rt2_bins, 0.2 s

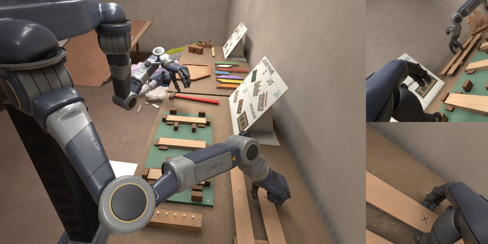R 637 -135 28, 0 7 -100, 100 0 0, 45, tips 15 17 125, 24 76 126, 6 77 125, -10 40 66, -22 39 59. L 324 363 152, 42 -43 -80, -56 57 -60, 57, tips 15 -11 124, 24 -83 126, 6 -83 126, -10 -40 66, -22 -39 59. Base. Camera 408 -583 573, -7 83 -55, 99 10 3

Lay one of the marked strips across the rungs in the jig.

0 128 128 128 128 128 128 183 128 130 128 128 125 128 128 127 128 128 128 128 128 128 128 128 128 128 128 128 128 102 128 128 128 128 128 128 128 128 128 128 128 128 128 128 128 128 128 128
